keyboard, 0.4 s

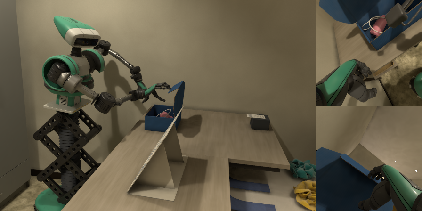R 68 447 1902, 91 37 -19, 36 -93 -8, 76, tips 15 0 124, 21 88 126, 4 93 125, -13 93 121, -27 92 108. L -118 562 2166, -29 96 6, -94 -30 17, 40, tips 15 -19 124, 21 -74 125, 4 -74 125, -13 -75 122, -28 -77 109. Base. Camera 1462, 1 27 96, 100 -3 0

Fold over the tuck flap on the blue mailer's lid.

R> a60 r30 s23 i5 j13 index 0 4 0 L> d49 r29 k6 l3 x1
